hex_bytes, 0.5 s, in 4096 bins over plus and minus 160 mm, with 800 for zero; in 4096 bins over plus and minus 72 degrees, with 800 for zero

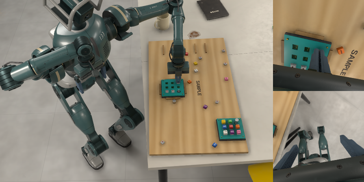R -272 1076 984, 0 100 0, -75 0 -66, 110. L 113 1401 1266, 0 100 -1, 100 0 -2, 3. Base. Camera 1450, -6 76 65, 100 8 0

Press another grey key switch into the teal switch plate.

800800800800800800000801801742804800800D70800800800
